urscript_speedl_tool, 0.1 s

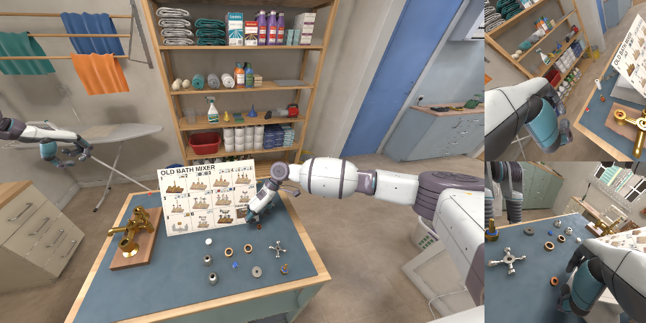R 73 652 444, 0 100 0, -89 0 -46, 16, tips 24 33 133, 26 84 135, 9 55 93. L -620 365 489, 0 100 -1, -38 -1 -93, 3, tips 25 -41 133, 27 -75 136, 9 -54 93. Base. Camera 705, 0 59 81, 100 0 0

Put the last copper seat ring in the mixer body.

speedl(in_tool([0.001, -0.003, 0.010, 0.00, 0.00, 0.00]), a=5) # right
rq_move(220) # right
set_thumb([0.000, 0.000, 0.000]) # right
set_index([0.000, 0.000, 0.000]) # right
set_middle([0.000, 0.000, 0.000]) # right
speedl(in_tool([0.000, 0.000, 0.000, 0.00, 0.00, 0.00]), a=5) # left
rq_move(248) # left
set_thumb([0.000, 0.000, 0.000]) # left
set_index([0.000, 0.000, 0.000]) # left
set_middle([0.000, 0.000, 0.000]) # left
set_base([0.000, 0.000, 0.00])
